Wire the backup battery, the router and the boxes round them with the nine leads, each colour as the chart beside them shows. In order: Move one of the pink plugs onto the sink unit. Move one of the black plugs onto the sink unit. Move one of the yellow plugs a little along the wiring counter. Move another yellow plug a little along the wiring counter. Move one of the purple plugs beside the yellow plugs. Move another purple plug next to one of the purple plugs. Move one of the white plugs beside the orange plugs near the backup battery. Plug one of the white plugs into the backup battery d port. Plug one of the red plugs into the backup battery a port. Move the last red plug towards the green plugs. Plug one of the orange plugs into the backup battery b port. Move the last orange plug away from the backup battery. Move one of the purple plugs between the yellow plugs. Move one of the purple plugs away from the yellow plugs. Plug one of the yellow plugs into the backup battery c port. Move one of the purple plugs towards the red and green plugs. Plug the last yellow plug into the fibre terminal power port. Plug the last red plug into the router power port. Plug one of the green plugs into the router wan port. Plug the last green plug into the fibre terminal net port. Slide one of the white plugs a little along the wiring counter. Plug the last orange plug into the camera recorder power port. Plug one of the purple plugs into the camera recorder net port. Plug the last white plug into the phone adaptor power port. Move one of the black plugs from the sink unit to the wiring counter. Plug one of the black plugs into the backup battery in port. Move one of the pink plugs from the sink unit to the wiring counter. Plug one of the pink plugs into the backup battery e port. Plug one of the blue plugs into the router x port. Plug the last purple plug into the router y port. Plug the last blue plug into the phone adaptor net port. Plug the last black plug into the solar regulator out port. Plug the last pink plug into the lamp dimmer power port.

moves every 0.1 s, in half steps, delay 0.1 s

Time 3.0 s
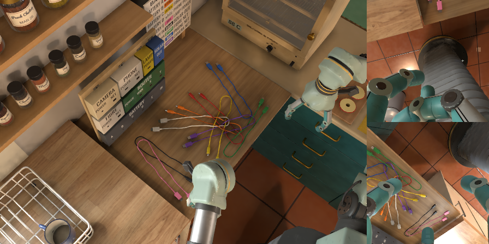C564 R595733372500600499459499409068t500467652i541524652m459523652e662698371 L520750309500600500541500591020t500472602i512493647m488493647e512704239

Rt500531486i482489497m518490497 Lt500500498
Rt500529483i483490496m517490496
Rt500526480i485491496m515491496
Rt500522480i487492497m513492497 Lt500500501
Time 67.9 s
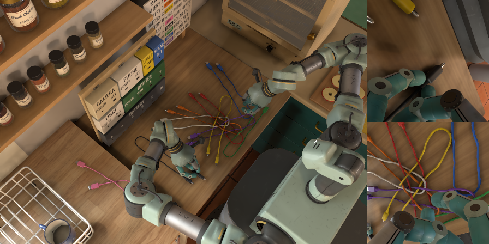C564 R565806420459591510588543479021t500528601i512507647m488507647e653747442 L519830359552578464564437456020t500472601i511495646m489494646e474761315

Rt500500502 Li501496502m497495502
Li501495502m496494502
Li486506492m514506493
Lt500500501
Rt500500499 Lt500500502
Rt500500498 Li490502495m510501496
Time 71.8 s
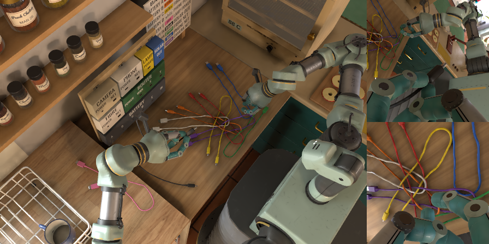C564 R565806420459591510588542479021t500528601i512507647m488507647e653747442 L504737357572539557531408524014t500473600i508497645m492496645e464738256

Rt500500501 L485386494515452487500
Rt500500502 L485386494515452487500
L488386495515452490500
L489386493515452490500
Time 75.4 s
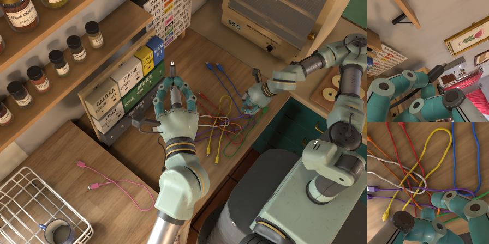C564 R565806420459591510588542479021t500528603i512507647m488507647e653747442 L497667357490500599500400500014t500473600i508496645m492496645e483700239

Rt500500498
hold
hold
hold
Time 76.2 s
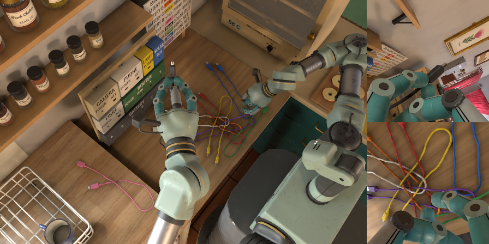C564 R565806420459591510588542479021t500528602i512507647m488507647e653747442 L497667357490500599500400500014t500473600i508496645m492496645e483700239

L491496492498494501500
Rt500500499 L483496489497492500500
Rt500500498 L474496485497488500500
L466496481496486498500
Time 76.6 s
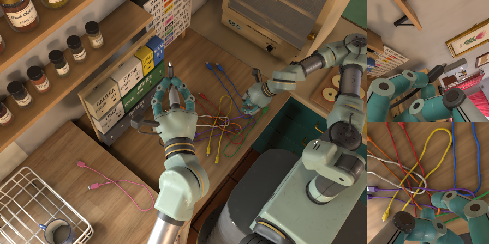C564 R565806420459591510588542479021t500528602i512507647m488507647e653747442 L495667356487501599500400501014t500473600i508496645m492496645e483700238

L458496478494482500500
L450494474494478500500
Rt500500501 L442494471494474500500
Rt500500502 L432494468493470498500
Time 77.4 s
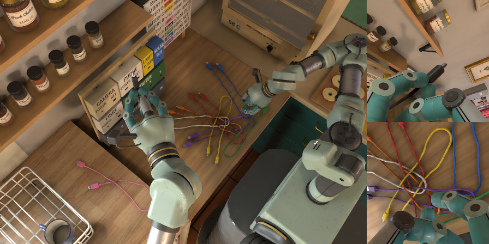C564 R565806420459591510588542479021t500528603i512507647m488507647e653747442 L474667347460509591496400508014t500473600i508496645m492496645e487698235

Rt500500498 L396492454491456495500e505488509
L396494454489456493500
L400494456491456492500
L406494459491460492500
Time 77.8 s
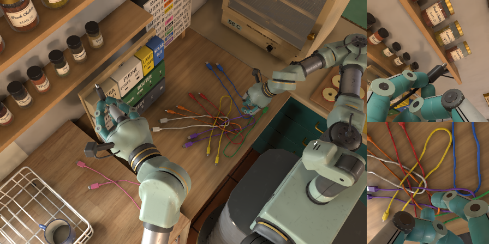C564 R565806420459591510588542479021t500528601i512507647m488507647e653747442 L457667340440516579491401513014t500473600i508496645m492496645e488696236

Rt500500501 L415494461492462494500
Rt500500502 L424494465493466495500
L432496468496470495500
L440502472496474495500
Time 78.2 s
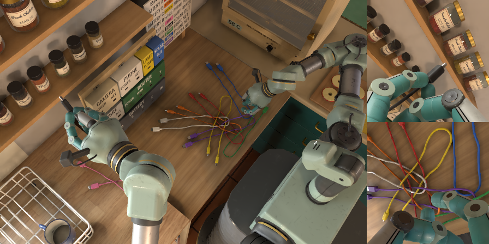C564 R565806420459591510588542479021t500528602i512507647m488507647e653747442 L443666334426522564484402514014t500473600i508496645m492496645e489693238

L453512475496478495500
Rt500500499 L466526471495480494500
Rt500500498 L482538466495484494500
L498550457494484490500
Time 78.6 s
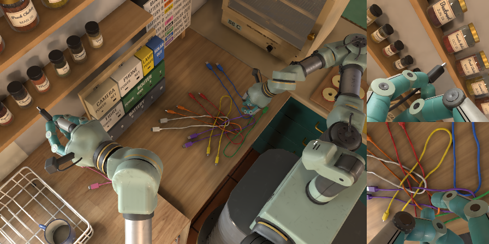C564 R565806420459591510588542479021t500528602i512507647m488507647e653747442 L434669330420525554479403515014t500473600i508496645m492496645e489692239

L515558453490486485500e498516478
L530562446486484478500t500500499e505508481
Rt500500501 L542562444485482473500e504504486
Rt500500502 L546560443484476469500e508496494
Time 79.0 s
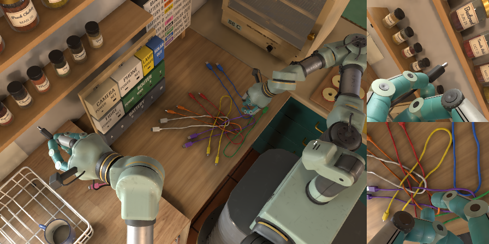C564 R565806420459591510588542479021t500528601i512507647m488507647e653747442 L436679322418535546470406517013t500473600i507496645m493496645e489694235

L546560443483472464500e504492502
L545562444483470462500t500500501e505488506
L543564446486468462500
Rt500500499 L542564444486466462500
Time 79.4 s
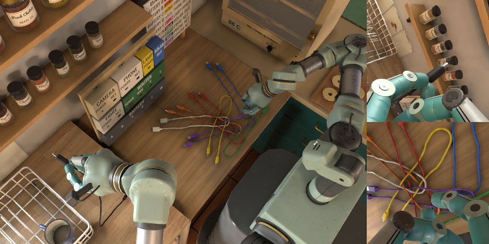C564 R565806420459591510588543479021t500528603i512507647m488507647e653747442 L443689313421553530450415519013t500473600i507496645m493496645e490693234

Rt500500498 L541566442489466462500
L541564440491466461500
L541566440492466460500
L539566441493466461500
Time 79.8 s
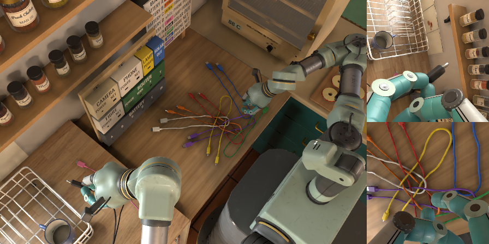C564 R565806420459591510588542479021t500528601i512507647m488507647e653747442 L450701303430570513431429512013t500473600i507496645m493496645e493691233

Rt500500501 L542568444496468461500
Rt500500502 L547572450498470463500
L553574458499472467500
L559580471498478473500
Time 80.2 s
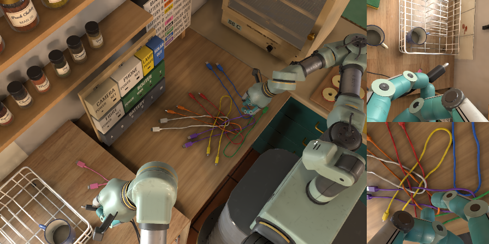C564 R565806420459591510588542479021t500528602i512507647m488507647e653747442 L457713295445584501416445500013t500473600i507496645m493496645e493693230

L562586490500482479500
Rt500500499 L558594514501488486500
Rt500499498 L546598537
L529602559499498498500
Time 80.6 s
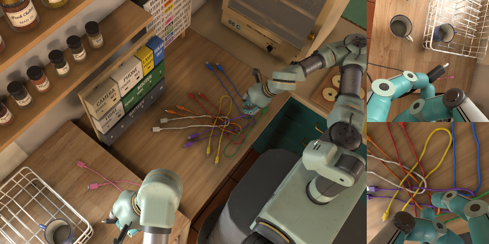C564 R565806420459591510588542479021t500528602i512507647m488507647e653747442 L466727293455589496411455492013t500473600i507496645m493496645e489698231

Rt500500499 L509604576500504503500e447526565
L490604587498510507500e448524575
Rt500500501 L477602590501516510500
Rt500500501 L468598592502524514500
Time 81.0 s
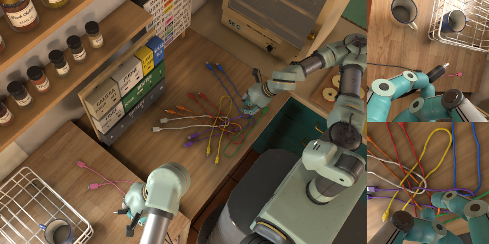C564 R565806420459591510588542479021t500528601i512507647m488507647e653747442 L467744306453588496412453494013t500473600i507496645m493496645e480702241

Rt500500502 L464596591503530519500
L461594590504538520500
L461594590504544520500
Rt500500498 L460596589505548519500
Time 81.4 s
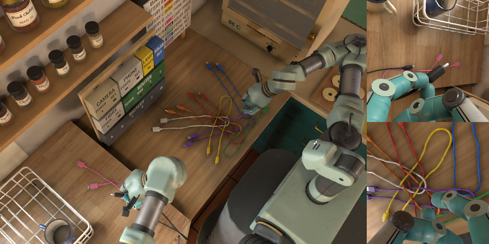C564 R565806420459591510588542479021t500528603i512507647m488507647e653747442 L461760321445583504417445507013t500473600i507496645m493495645e473710252

L458596590504550517500
L454598588504550515500
L451598588505548512500
L448600588504546507500e472580529
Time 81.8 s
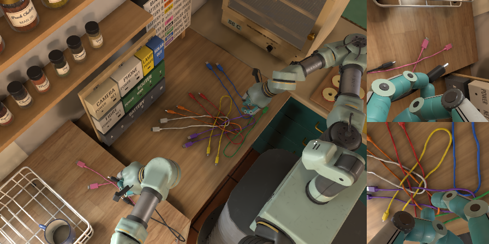C564 R565806420459591510588542479021t500528601i512507647m488507647e653747442 L454775336441578521426438527013t500473600i507496645m493495645e467721258

Rt500500501 L446600585504542505500e477574532
L445596580503536503500
Rt500500502 L447592571501528502500
L451582562501518502500
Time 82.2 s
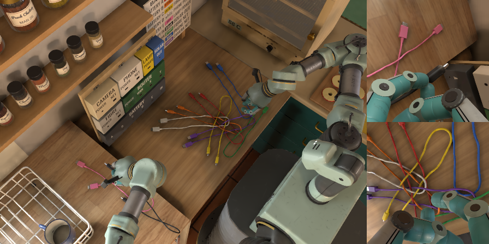C564 R565806420459591510588542479021t500528601i512507647m488507647e653747442 L446792350446577534435436542013t500473600i507496645m493495645e464732263

L456574553501510502500
Rt500500499 L461566543
Rt500500498 L466560537
L472556532
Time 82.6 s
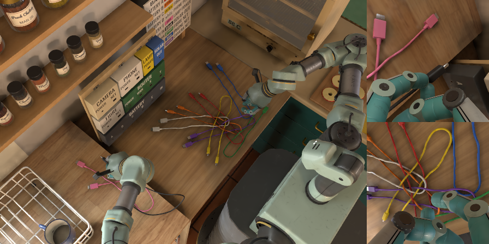C564 R565806420459591510588542479021t500528602i512507647m488507647e653747442 L439804359448577537438436545013t500473600i507496645m493495645e463740270

L475550529
L478546524
Rt500500501 L480542520e500526528
L486534514
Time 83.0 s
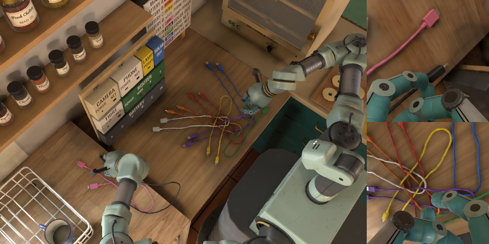C564 R565806420459591510588542479021t500528601i512507647m488507647e653747442 L435813364448577537438436545013t500473600i507496645m493495645e462746275

Rt500500502 L489526509
Rt500500501 L494516505
L496510501
Rt500500499
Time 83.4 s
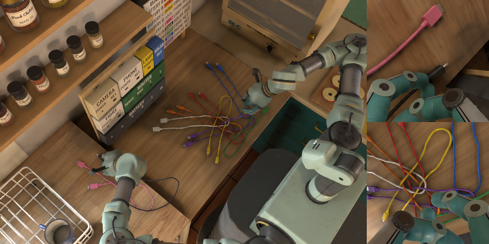C564 R565806420459591510588543479021t500528603i512507647m488507647e653747442 L433817366448577537438436545013t500473600i507496644m493496644e462748277

Rt500500498
hold
hold
hold
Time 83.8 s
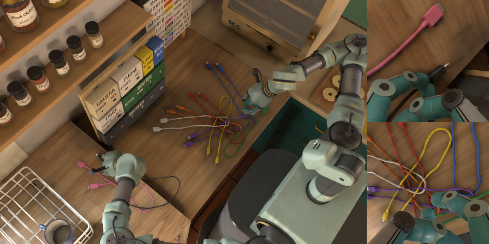C564 R565806420459591510588543479021t500528600i512507647m488507647e653747442 L433818366448577538438436545012t500473600i507497644m493496644e462748277

Rt500500501 Lt500500499i506496500m494496500
Rt500500502
Li507496500m493496500
Lt500500501i507496500m493496500
Lm493496501
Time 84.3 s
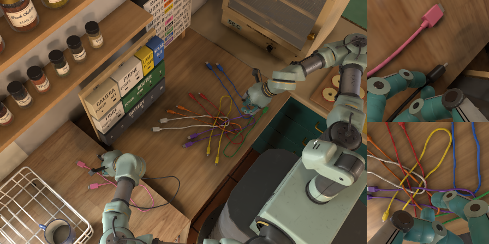C564 R565806420459591510588542479021t500528602i512507647m488507647e653747442 L432818366448577538438436545020t500473599i511494643m489494643e462748277

Rt500500499 Lt500499502i504498502m494496502
Rt500500498 Lt500499502i501499503m497497503
Li495502501m502499502
Lt500500499i492503501m507501501
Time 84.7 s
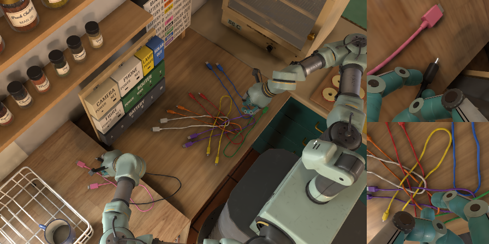C564 R565806420459591510588543479021t500528601i512507647m488507647e653747442 L433818366448576538438436545025t500472602i514493645m485492644e462748277

Lt500501498i492502500m509501501
Rt500500501 Li496501499m509500500
Rt500500502 L500500497500502500500i499499498m508499499
Li503497499m505498498
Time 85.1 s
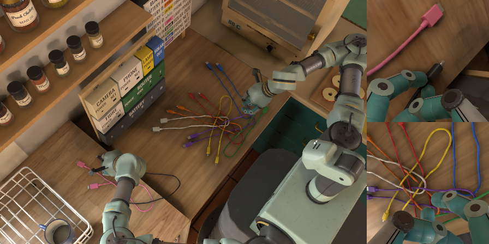C564 R565806420459591510588543479021t500528601i512507647m488507647e653747442 L433818366448577538438436545016t500472600i509495645m491495645e462748277

L500500497i506495499m501496497
Lt500499501i506494499m495494499
Rt500500499 Lt500499502i504495499m494495499
Rt500500498 Li501496500m491497500
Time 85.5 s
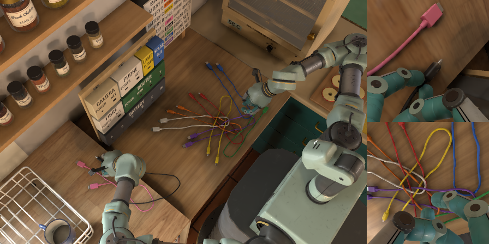C564 R565806420459591510588542479021t500528602i512507647m488507647e653747442 L432818366448577538439436546021t500472600i514493643m492492642e462748277

Li498498502m489499502
Lt500501498i492502500m489501504
Li492502500m496504503
Rt500500501i497498500m504498500 Li492502500m505506501
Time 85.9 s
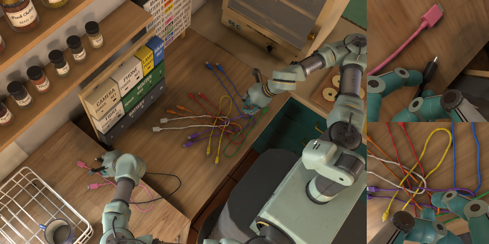C564 R565806420459591510588543479021t500528600i512507647m488507647e653747442 L433818366448577538439436546024t500472601i511493643m482493644e462748277

Rt500500502 Li498502501m508501501
Li503501502m511497501
Li508500502m508496499
Lt500499501i511499502m507494498
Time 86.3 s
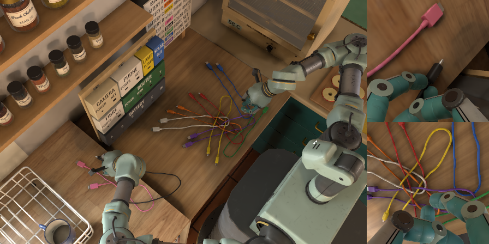C564 R565806420459591510588542479016t500528602i509505647m491505647e653747442 L433818366448577538439436546017t500473600i508495644m489496645e462748277

Rt500500498 Lt500499502i510498501m504492497
Li508496500m498491499
Li502495499m494494499
Lt500501498i496494499m490498501
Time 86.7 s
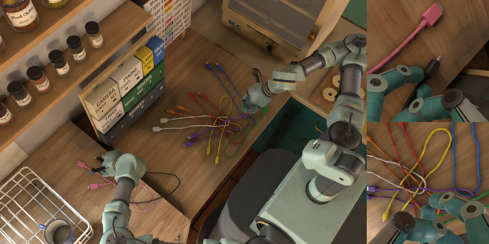C564 R565806420459591510588543479016t500528601i509505647m492505647e653747442 L433818366448577538439436546023t500472602i518494645m494490642e462748277

Li490495499m485501504
Rt500500501 Li488495500m485505505
Li489496500m492509503
Rt500500502
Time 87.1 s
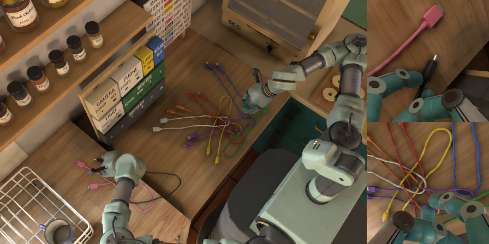C564 R565806420459591510588543479016t500528601i509505647m492505647e653747442 L432818366448577538439436546024t500473599i509491643m480494645e462748277

Lt500500501i506504502m510498499
Li513506503
Rt500500498 Lt500499502i517504503
Lt500499502i512502502m505497499
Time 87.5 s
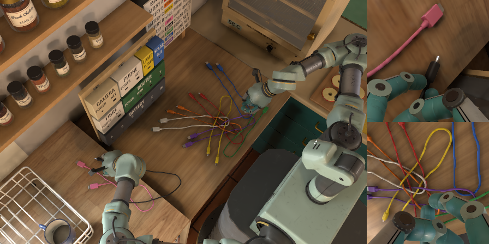C564 R565806420459591510588542479016t500528603i509505647m492505647e653747442 L433818366448577538439436546021t500473600i513496645m486495644e462748277

Li500498500m505496500
R497500497500502497500 L502494496t500500499i493497499m505495500
R489506499499504493500 L506486495t500501497i491497498m504495500
R474516501497508487500t500500501 L515474490t500501498i487496497m501495501
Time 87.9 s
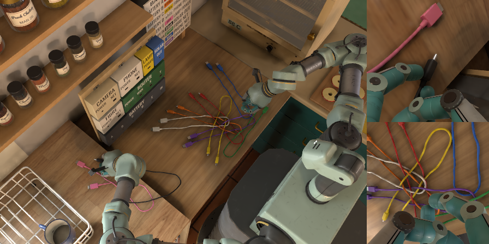C564 R565806420459591510588542478016t500528600i509505647m492505647e652747443 L433818366448577538439436546022t500472601i516495645m491492644e462748277

R456528503494514477500 L525460487500502500500i486497496m497498501
R443540506491520471500t500500502 L544454484500508500500i494499498m496502501
R430548507489522465500 L569460486499518498500i503501502m496504502
R430552507487522466500 L594472491499528498500t500499501i507502503
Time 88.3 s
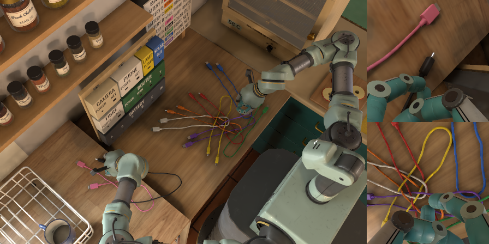C564 R558811421471595509591530470016t500528602i509505647m492505647e635747447 L437812364449577539440436547018t500473600i505491642m489490645e462744274

R435554507489520468500t500500498 L618486498497538497500t500499502i506501504e500486484
R448554507491516476500 L632498502497544497500t500499502e500490497
R464552507494510484500 L642504504497546497500
R478546505496506493500 L644510507497548497500t500501498
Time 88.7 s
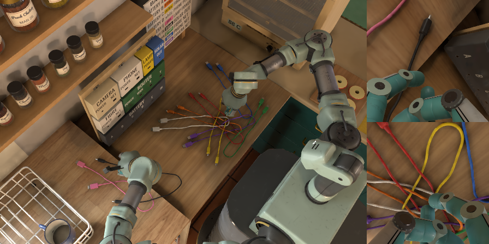C564 R548820422489599505590512459016t500528600i509505647m492505647e618750447 L455810364459578547450437559021t500472602i511493646m488493646e462742272

R487536503 L645512508497548497500
R494524502t500500501 L644514510496550495500
R497512500 L642514511495550497500e503508547
Rt500500502 L642516511495550497500e503506553
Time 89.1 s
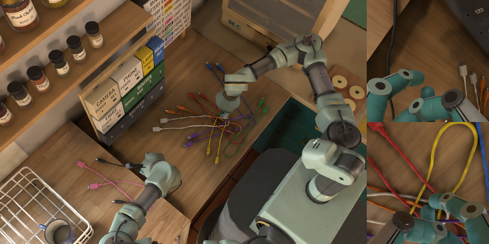C564 R546826423491600504590510457016t500528601i509505647m492505647e615753447 L479813366474579555466439572021t500473600i511493647m488493646e462744276

L643520508496550498500t500500501e506506563
L643520505496550498500t500499501
Rt500500499 L642520501496548498500t500499502
Rt500499498 L642520495496548498500t500499502
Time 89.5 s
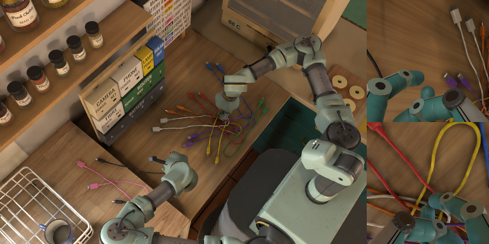C564 R546827423491600504590510457016t500528602i509505647m492505647e615753447 L502816368490581558487441580021t500472601i511493647m488493646e463745287

L640520487496548498500
Rt500500499 L631518479496546498500e519520570
L617514472497542500500t500500498e517516561
Rt500500501 L595510467497536500500t500501498e515514545
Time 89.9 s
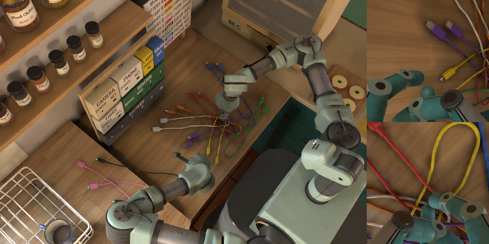C564 R546827423491600504590510457016t500528600i509505647m492505647e615753447 L524819367505582557507443582021t500472602i511493647m488493646e466749298

Rt500500501 L569508471497526500500e508524525
Rt500500502 L542504478499516498500e504522507
L521500488500508500500e500516500
Lt500500501e499510496
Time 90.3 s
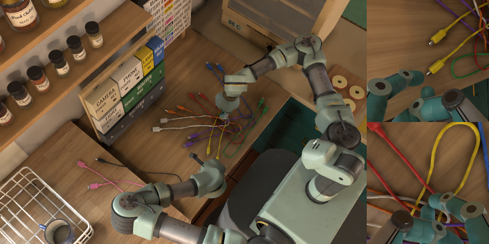C564 R546827423491600504590510457016t500528602i509505647m492505647e615753447 L535821363513583554519444581021t500472600i511493647m488493646e467752302

Rt500500498
Lt500499502
hold
hold
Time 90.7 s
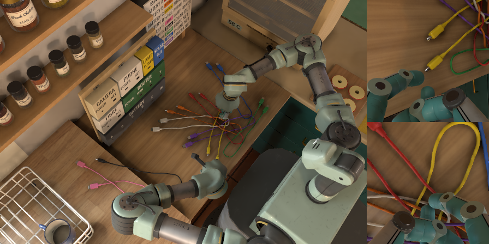C564 R546827423491600504590510457016t500528600i509505647m492505647e615753447 L536821362514583554520444580021t500472602i511493647m488493646e467753302

R503504497 Lt500500498
R506510495t500500501
R506512495 Lt500501498
R503510495t500500502
